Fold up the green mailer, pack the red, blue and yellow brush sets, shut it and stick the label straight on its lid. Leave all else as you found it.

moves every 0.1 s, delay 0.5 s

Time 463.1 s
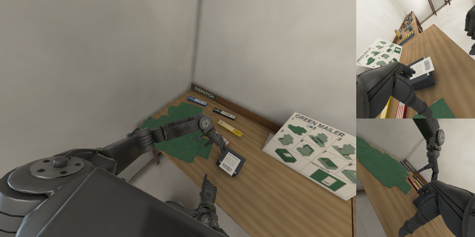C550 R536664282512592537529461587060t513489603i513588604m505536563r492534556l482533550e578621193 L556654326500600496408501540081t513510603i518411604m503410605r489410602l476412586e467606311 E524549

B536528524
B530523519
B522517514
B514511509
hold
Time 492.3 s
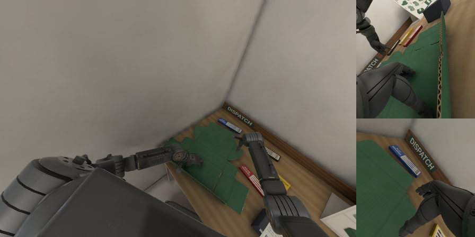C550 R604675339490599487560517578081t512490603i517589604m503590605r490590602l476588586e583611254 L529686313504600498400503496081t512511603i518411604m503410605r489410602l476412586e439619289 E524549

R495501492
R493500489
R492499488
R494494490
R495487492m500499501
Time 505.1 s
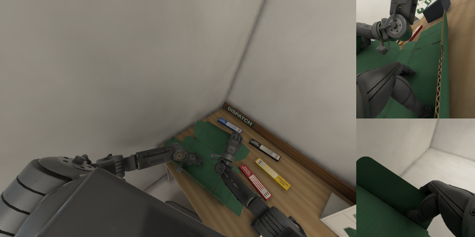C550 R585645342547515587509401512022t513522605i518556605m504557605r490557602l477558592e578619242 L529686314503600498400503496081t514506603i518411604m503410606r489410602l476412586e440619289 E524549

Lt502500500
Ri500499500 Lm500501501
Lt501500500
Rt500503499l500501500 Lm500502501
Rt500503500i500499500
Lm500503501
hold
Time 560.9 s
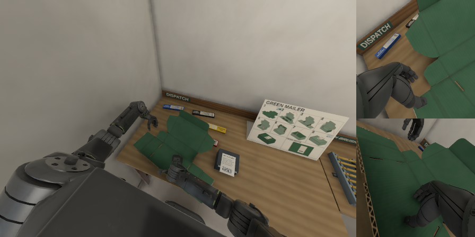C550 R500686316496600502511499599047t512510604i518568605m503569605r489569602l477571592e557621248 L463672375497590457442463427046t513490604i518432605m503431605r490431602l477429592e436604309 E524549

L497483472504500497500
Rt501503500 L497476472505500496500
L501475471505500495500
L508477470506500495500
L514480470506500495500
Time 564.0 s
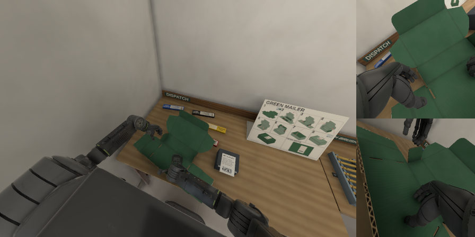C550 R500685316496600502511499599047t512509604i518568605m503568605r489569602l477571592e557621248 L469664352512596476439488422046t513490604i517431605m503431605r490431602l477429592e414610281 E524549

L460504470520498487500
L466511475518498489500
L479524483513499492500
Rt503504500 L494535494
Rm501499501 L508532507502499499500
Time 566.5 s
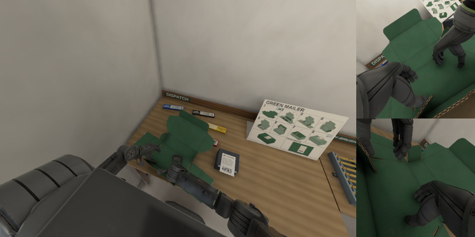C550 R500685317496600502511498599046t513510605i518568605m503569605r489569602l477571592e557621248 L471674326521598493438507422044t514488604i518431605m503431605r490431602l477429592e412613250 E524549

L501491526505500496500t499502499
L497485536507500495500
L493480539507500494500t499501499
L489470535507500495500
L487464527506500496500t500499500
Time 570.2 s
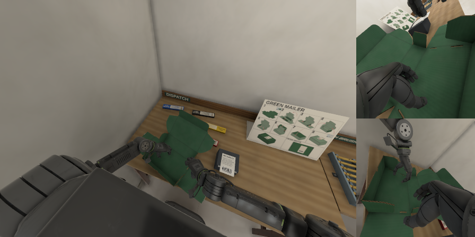C550 R520657298490599511464486592051t513508604i518571605m503571605r489572602l477573592e599609237 L484682328503600497406502466046t513490604i518431605m503431605r490431602l477429592e414613271 E524549

R500500501 Lt499499501
hold
hold
hold
Lt498498501m500499501
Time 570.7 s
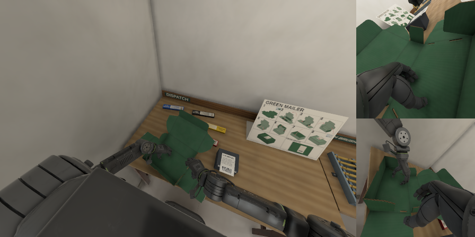C550 R521657298490599511463486592051t513508604i518571605m503571605r489572602l477573592e600609237 L484686330502600498406501466047t513491604i518432605m503431605r490431602l477429592e417615273 E524549

R499501501
R498501502
hold
Lt498498500
Lm501499501
Lt498497500
hold
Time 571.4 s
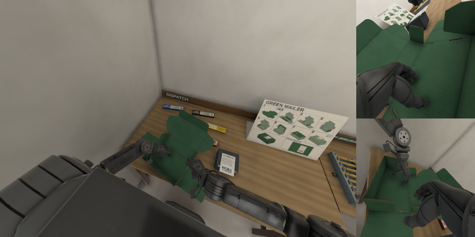C550 R521657298490599511463486592051t513508604i518571605m503571605r489572602l477573592e600609237 L484686329501600497406501466046t513491605i518432605m503432605r490431602l477429592e417615272 E524549

hold
R500500502 L499508499 B499500499
R501500505500499500500 L499508502 B496501497
R501500509 L498508504500499499500t498497499 B493501495
R500499511500498500500 L498508506t497496499 B490501493
R500499513500498500500 L498508508500498499500m501498501 B489501492
R501500513500498500500 L499508508m501499502 B489501492
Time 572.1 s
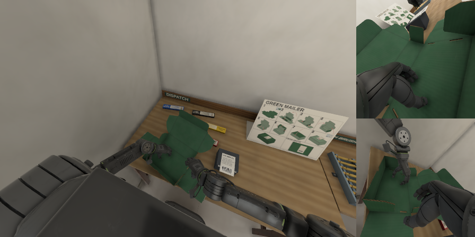C550 R520658299490599511463486592051t513508604i518571605m503571605r489572602l477573592e600609237 L484686329502600498406501466046t513491605i518432605m503432605r490431602l477429592e417615272 E524549

R501500512500498500500 L499508507e507505501 B490501493
R501500510 L499508505499499499500e506504500 B493501495
Lt499497501
hold
hold
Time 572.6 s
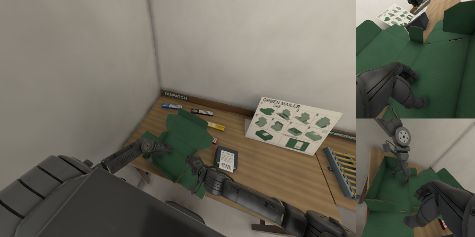C550 R521658302490599511461486591051t513508604i518571605m503571605r489572602l477573592e600608240 L484686333502600498407501464046t512490604i518432605m503431605r490431602l477429592e418615274 E524549

hold
R500500501
hold
Lm500498501
hold
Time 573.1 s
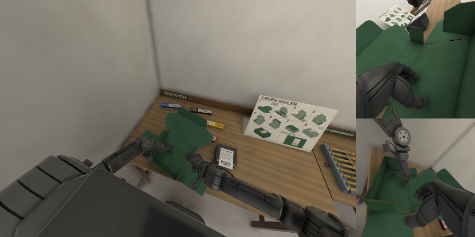C550 R521657305490599511460486591051t513508604i518571605m503571605r489572602l477573592e600607242 L484686335503600498407502463046t512490604i518432605m504432605r490431602l477429592e419616274 E524549

hold
L500500501500500500500m499498501
R500499501e501502501 Lt499496500e498502500
Re502505502 Le496506500
R500499500e503509503 Le494510500
R500500499e504512504 Le493513499
Re503512504 Le494513499
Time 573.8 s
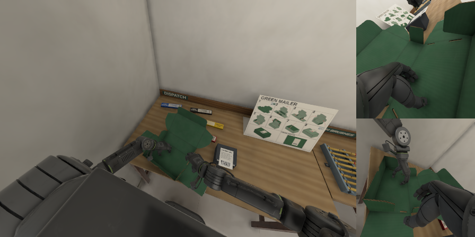C550 R521657305490599511460486591051t513508604i518571605m503571605r489572602l477573592e600607242 L484686335502600498407501463046t512490605i518432605m504432605r490431602l477429592e419616274 E524549

L500501499
Lt500499500m500498500
hold
Lt500500499m500499500
Lt500501500
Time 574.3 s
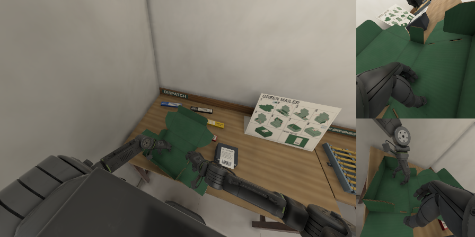C550 R521652305489599511460486591051t513508604i518571605m503571605r489572602l477573592e601605242 L484680334503600498407502463044t512488605i518432605m503431606r490431602l477429592e417615274 E524549

hold
Lt501502500
hold
Re498506497 Lt501503500m500501500
R499500499e491517485
Re483529472
Re474535463 Lt501503500
Re467537458
Re460536457
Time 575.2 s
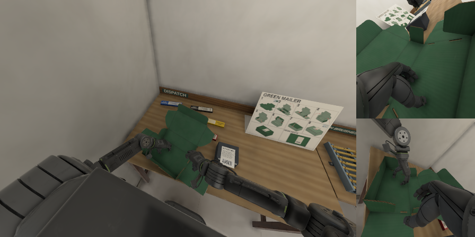C550 R521651305490599511460486591051t513508604i518571605m503571605r489572602l477573592e601605242 L484679334503600498407502463044t512488604i518432605m503430605r490431602l477429592e417614273 E524549

Re454533457 Lt501502501
Re448530459
Re444525462
Re456517472
Lt500501500
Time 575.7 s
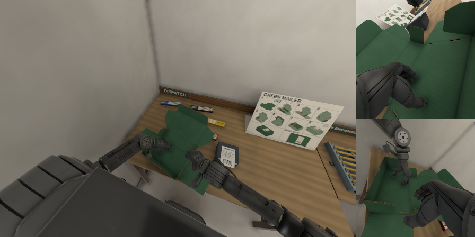C550 R521650305489599510460486591051t513508604i518571605m503571605r489572602l477573592e594614233 L484679334503600498407502463046t513490604i518432605m503431605r490431602l477429592e416614273 E524549

hold
hold
hold
hold
Ri500501500 Lt500500499
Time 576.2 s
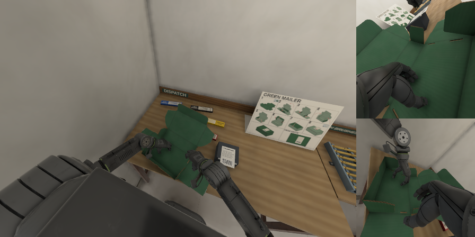C550 R521651305489599510460486591051t513508604i518571605m503571605r489572602l477573592e574626217 L484679335502600498407501463046t513491605i518432605m503431605r490431602l477429592e417614274 E524549

Rt500496501i499504501m500493498r500497500
Rt500490501i498511501m500478488r500484494l501489500 Lt500499500
Rt500485499i496515499m501470472r501466477l504469491
Rt500486498i496513498m502474463r502467462l505461473
Rm502486470r501480461l503472460 Lm500499500
Rt500495499r501494478l501490467 Lt499499500
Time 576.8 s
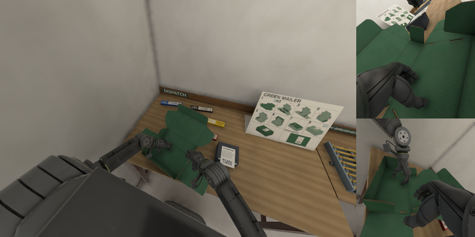C550 R521651305490599510460486591051t513508604i518571605m503571605r489572602l477573592e573626216 L484679334502600498407501463047t513491604i518432605m503432605r490431602l477429592e417614274 E524549

Rm500499494l500500483
Rr500500498l501500497 Lt499498500
Rr500500498l500500498
R503500498500497499500t500504501i500495501r500500497 L500502499
R509501496498490497500t500508501i500490496 L500506499m501500500
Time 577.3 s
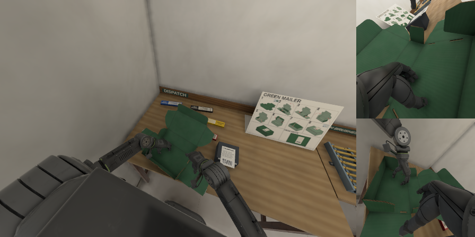C550 R521651305490599510460486591059t513490603i513587604m505537566r491534562l482531561e573626217 L484679334502600498407501463047t513491605i518432605m503431605r490431602l477429592e417614274 E524549

R514503493497484495500t500511496i500488491 L500508499
R518504492495479494500t500513490i500491489
R519505491495477494500t500512487i500493488
R520506491496478495500t500508490i500497494 L499508498
R521508490498479496500i500497496 Lt499497500m500499501
R522512489500481499500t500503499i500497499r500500499l501500500 L499508498
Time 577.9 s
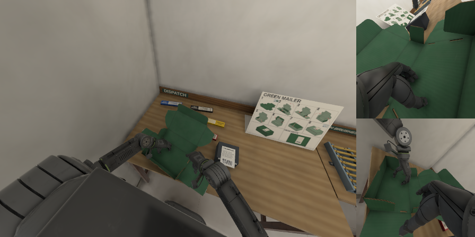C550 R522651305490599510457487589054t513493604i513581606m505537563r491534556l482533550e574626217 L484679335502600498407501463047t513491604i518432605m503431605r490431602l477429592e417614274 E524549

R522516487503483503500t500499500i500499500 Li499500500
R524522485506486507500t500504500i501496500m500500499 Lt499496500
R526527483509489512500t500500499i500501500m500500499 Lt499496501m500499502
R527531481511492516500m501500500e523485466
R527534482512495517500t500499499m500500501
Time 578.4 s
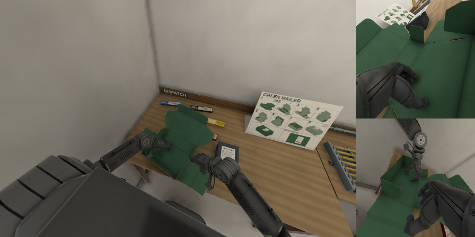C550 R529653301496600503432495574031t513509592i513569592m505537563r491534556l482533550e587621222 L484679335502600498407501463047t513491604i518432605m504431605r490431602l477429592e417614275 E524549

R525536485512497516500
R520537489510499513500 Lt499495500
R513537495
R505533499 Li501500500
R501522500
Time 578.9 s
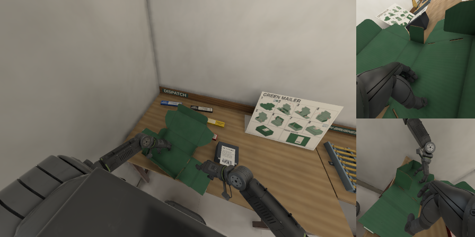C550 R538662295485598510420482558029t513511591i513567591m505537562r492534555l482533550e598615214 L484679335502600498407501463047t513491604i517431605m503432605r490431602l477429592e417614275 E524549

R499512501
Lt499495500
Lt499494500
hold
hold
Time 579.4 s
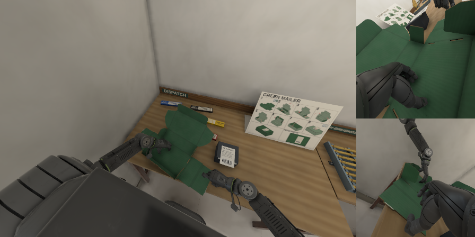C550 R544677291469593521423462552029t513511591i513568591m505537563r492534555l482533550e597615208 L484679335502600498407501463047t513491605i518431605m503432605r490431602l477429592e417614275 E524549

R497503501 Lm500498501
R495506501500501500500
R492506502
R491503504
R493497504501500501500 Lt499494500
R495493504501500502500
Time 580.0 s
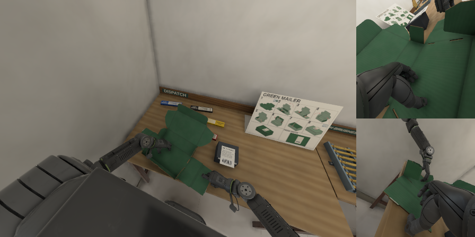C550 R544679291469593521423462552029t513511591i513568591m505537563r492534555l482533550e596616208 L484679335502600498407501463047t513491605i518432605m503431605r490431602l477429592e417614275 E524549

R497489503
R497487503502500503500 Lt499493500
R496485504502500503500 Lm501498501
R494483505502500504500t499502500
R492481506503500504500
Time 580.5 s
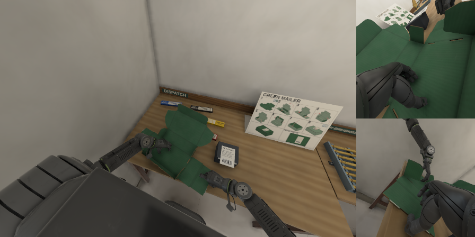C550 R542680291469592522424462552030t513510591i513568591m505537563r492534555l482533550e595617209 L484679335502600498407501463046t512490605i518432605m503431605r490431602l477429592e417614275 E524549

R489479508503500505500t499503499
R487478510503500505500
R484478512503499505500t498504499 Lt500493499
R481480514504499506500t498504499
R482483513504499506500t498504499 Lm501499501
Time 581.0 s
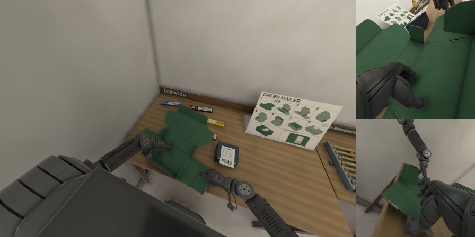C550 R541674292465591524425458552032t514508591i513568591m505537563r492534555l482533550e595616208 L484679335502600498407501463046t512491605i518432605m503431605r490431602l477429592e416614275 E524549

R492491506
R505499497501500502500 Lt501492500
R517507489t500499500
R522514485499500499500t501498501
R521523486498500498500 Lm500500502
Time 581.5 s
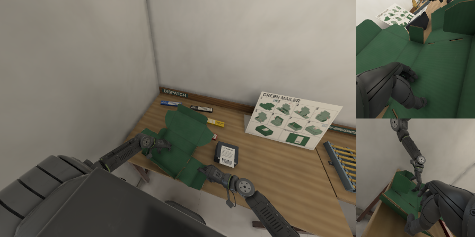C550 R536665296459587528428450549028t513512590i513568591m505537563r492534555l482533550e595616209 L484679335502600498407501463047t512491604i518432605m503431605r490431602l477429592e417615275 E524549

R518529488498500497500 Lm500500502
R513532492499500498500t500499500
R508532495500500500500
R498523502501500502500e486510505 Lt500492500m499500501
R489514508502500503500e486510509
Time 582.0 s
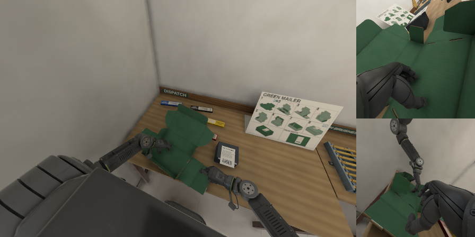C550 R540666293458586529429449549028t512512590i513568591m505537563r492534555l482533550e595616206 L484679335502600498407501463047t513490604i518432605m504430605r490431602l477429592e417614275 E524549

R483505514503500504500e487509511
R481502515 Lt500491500
R485500511502500503500
R491500507
hold
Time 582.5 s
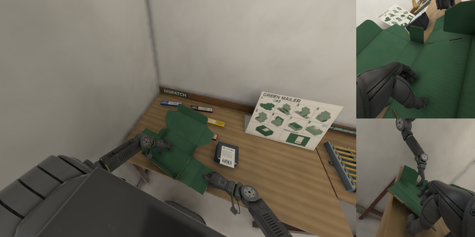C550 R543678291458586529429449548029t513511591i513568591m505537563r492534555l482533550e591619205 L484679335502600498407502463047t512491604i518432605m504431605r490431602l477429592e417614275 E524549

Lt501491500
hold
hold
Lm500501501
Ri500497500
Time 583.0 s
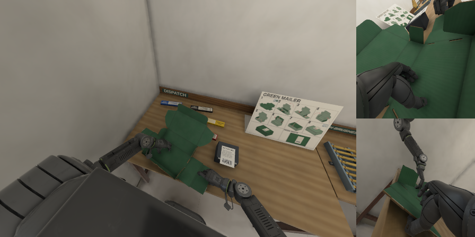C550 R538678295455584531431445547030t513511591i513568591m505537563r492534555l482533550e587621208 L484679335502600498407501463047t512490604i518432605m503431605r490431602l477429592e417614275 E524549

R500499501i500495500
R500497501 Lt501491500
R501495501i500495500
R501494501i500495500
R501494501i500495500
R501494500i500495500 Lt502491500
R501494500i500495500 Lm499502501
R501494500500499500500i500495500
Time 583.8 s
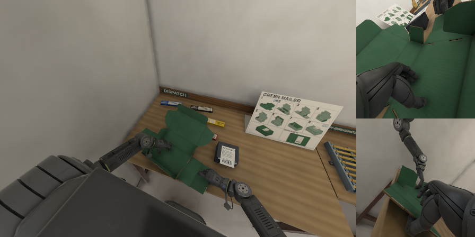C550 R537677295455583531431445547027t513510591i513564591m505537563r492534555l482533550e587621208 L484679335502600498407501463046t512490605i518432605m504431605r490431602l477429592e417614275 E524549

R501493501i500495500
R501493501500499501500i500495500 Lt502490500
R501493501i500495500
R501494501i501495500
R501494501i501495500
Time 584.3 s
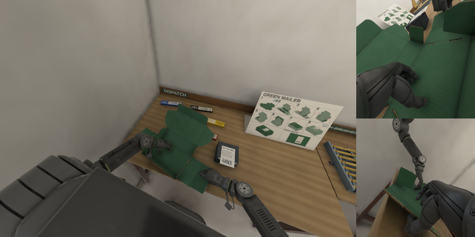C550 R538675294455583531431445547024t513510591i514557592m505537563r492534555l482533550e589620207 L484679335502600498407501463046t512490605i518432605m504431605r490431602l477429592e417614275 E524549

R501494501i501495500
R501493501i500495500 Lt502490499
R500493501i500495500
R497492504496499494500t500502500i500499499m500500499
R493490506492499488500t501506499i501496496m500500498r500500498l500500499 Lt503490499
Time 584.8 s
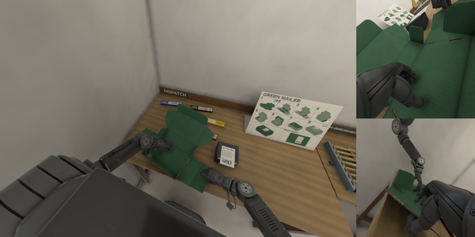C550 R538672294454583531431444546020t513510591i515550592m505536563r492534555l482533550e590619207 L484679335502600498407501463046t512490605i518432605m503431605r490431602l477429592e417614275 E524549

R489487509489499483500t501511498i502493494m500500497l500500498
R486483511488500481500t501512498i502492495m500500497r500500497
R483479513489500482500i501495497m500500497l501500498
R482476515490501483500t501511497i501492497m500500497r500500498l501501498
R479474517491501485500t501510497i501492497r500500498
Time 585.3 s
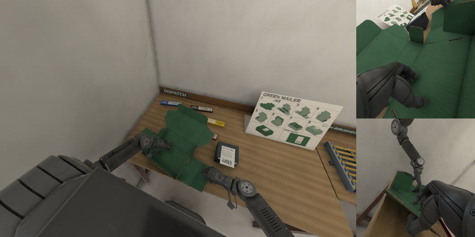C550 R538669295456585529429447547017t513511591i516544592m505536562r492534555l482533550e592618207 L484679335502600498407501463046t512490605i518432605m503431605r490431602l477429592e417614275 E524549

R476473519491501486500t502510497m500500497r500500498l500500498
R473476522491501486500i502492495r500500498l500500498
R471479523491501485500t502510494i502491493m500500497r500500498 Lt503489499
R468484525490501485500t501509494r500500498l500500498
R467488525490500484500m500501498r500501498l500501498
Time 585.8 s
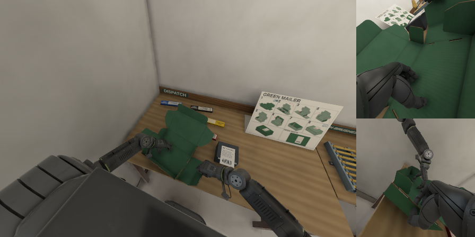C550 R533662298477596514419473552000t514524590i517536587m505536558r492534552l483533547e599614218 L484679335502600498407501463047t512491604i518432605m503431605r490431602l477429592e416614275 E524549

R465492526489500484500e465491561 Lm500502500
R466496525489500484500e469482563 Lm500502501
R475499519492500488500e478482548 Lt502493500
R486500511i503489491r500501499l500501500 Lt502494500
Lt501495501
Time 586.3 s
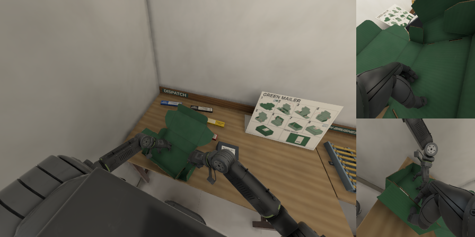C550 R523654306497600502417496555000t514525591i517537590m505537554r492534549l482533544e591616234 L484679335502600498407502463044t513488604i518432605m503431605r490431602l477429592e417614275 E524549

hold
Lt501496501m499503501
Rt500508495i503489489r499501500 Lt501497500
R501502500t500506497i502491493r500501500 Lt500498500m499502500
R508502495503500505500t500502499i501497498r500500499
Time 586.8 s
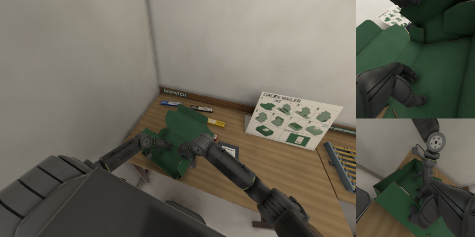C550 R514652313514599491418517555000t515525591i517538590m505537553r492535547l482535543e581612254 L484679335503600498407502463043t514487604i518432605m504431605r490431602l477429592e417614274 E524549

R516502490506500510500t500499500i500500501r500499500 Lt500498500
R523501485508499514500t500498500i500501501 Lt500499500
R526501482509499516500t500497500i500502501 Lt500500501
R528500481509500516500t500497500
R529497479510500517500t500495500i499507501m500500501r500500501l500499501 Lt499501500
R530486478511501517500t499490500i498517500m500499505r500498502l500500502 Lt499501500
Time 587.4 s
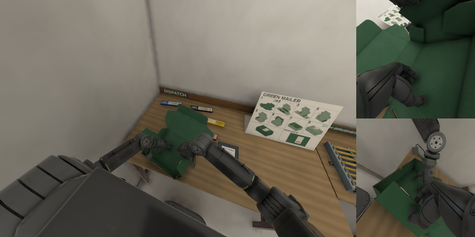C550 R514652313514599491418516555000t515525591i517538590m505537553r492536547l482535543e581611255 L484679335502600498407501463043t514487604i518432605m503432605r490431602l477429592e417614275 E524549

R529475477511502517500t497486500i497519500m500499506r500499505l500499503
R521477483509502513500t498492499m500499506r500499504l501498503 Lt499502500m500500501
R512485490t499498499m500500505l501498504
Rt501503500r500500502
Rt501504500r500500502l500500503 Lt499502501m500499501
